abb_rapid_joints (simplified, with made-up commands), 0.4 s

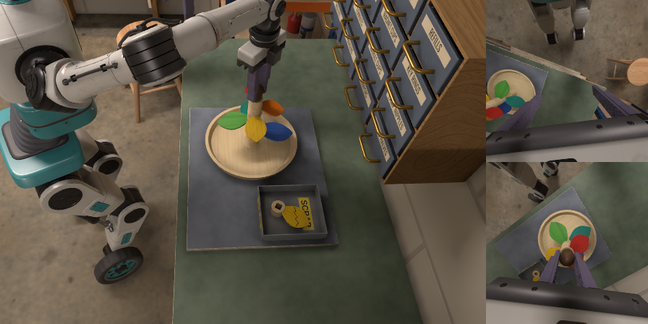R joints -38 137 33 84 -52 81 -90, 492 -363 1039, -1 0 -100, 95 32 0, 34. L joints 121 4 -95 73 -60 97 -111, 440 -28 1103, 0 0 -100, 0 100 0, 128. Torso joints 336. Camera 37 -935 1762, 34 46 -82, 84 -54 5
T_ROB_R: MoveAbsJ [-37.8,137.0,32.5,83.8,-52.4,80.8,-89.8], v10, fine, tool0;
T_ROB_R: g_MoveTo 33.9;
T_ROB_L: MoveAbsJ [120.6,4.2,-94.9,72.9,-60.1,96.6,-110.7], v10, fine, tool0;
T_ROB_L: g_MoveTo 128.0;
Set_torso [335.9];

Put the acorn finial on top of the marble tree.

T_ROB_R: MoveAbsJ [-37.7,137.3,31.9,83.9,-52.0,80.3,-39.4], v10, fine, tool0;
T_ROB_R: g_MoveTo 24.4;
T_ROB_L: MoveAbsJ [120.5,4.1,-94.9,72.8,-60.1,96.5,-110.8], v10, fine, tool0;
